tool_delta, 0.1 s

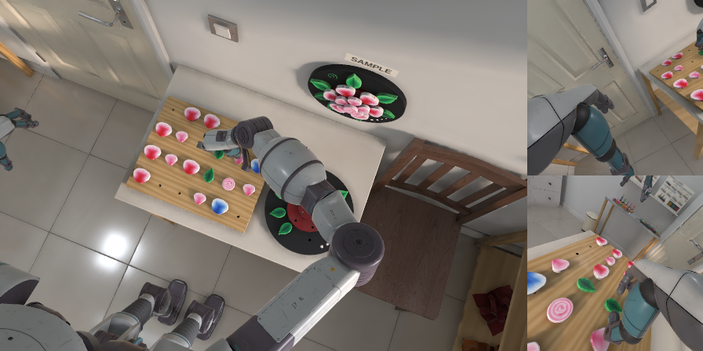R -135 1354 397, 1 100 0, -97 1 24, 23, tips 24 28 134, 25 89 135, 9 54 93. L -702 1176 370, 0 100 1, -36 1 -93, 119, tips 22 14 152, 30 -130 154, 6 -130 154. Base. Camera 1412, 0 97 23, 100 0 0

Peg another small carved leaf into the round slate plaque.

R497511512499498507501t500500499m500500500 L500500500
